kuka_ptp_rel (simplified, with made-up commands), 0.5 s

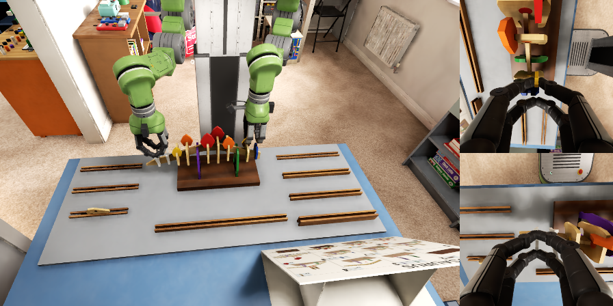R joints 11 -29 88 51 125 141 25, 456 -267 148, 0 0 -100, 0 100 0, 0, tips 18 -4 146, 18 5 147, -18 5 146, -18 -4 146. L joints -24 -25 82 58 58 -146 81, 440 40 160, 4 -2 -100, -100 1 -4, 0, tips 19 8 146, 18 -8 146, -18 -5 144, -18 5 144. Torso joints 748. Base. Camera 987 -115 698, -67 10 -74, 11 99 4

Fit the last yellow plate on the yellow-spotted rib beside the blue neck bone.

R: PTP_REL {A1 1.78, A2 2.16, A3 2.27, A4 -3.89, A5 0.01, A6 1.16, A7 -7.26}
R: GRIP(18.1)
R: SET_thumb({thumb_x 0.0, thumb_y -30.2, thumb_z 10.4})
R: SET_index({index_x 0.0, index_y 39.4, index_z 17.1})
R: SET_middle({middle_x 0.0, middle_y 35.7, middle_z 16.0})
R: SET_ring({ring_x 0.0, ring_y -37.3, ring_z 16.8})
L: PTP_REL {A1 -0.04, A2 -0.02, A3 0.24, A4 -0.14, A5 0.10, A6 -0.14, A7 0.15}
L: GRIP(7.3)
L: SET_thumb({thumb_x -0.1, thumb_y 18.1, thumb_z 7.6})
L: SET_index({index_x 0.5, index_y -25.2, index_z 11.7})
L: SET_middle({middle_x 0.0, middle_y -22.3, middle_z 10.8})
L: SET_ring({ring_x 0.0, ring_y 22.3, ring_z 10.8})
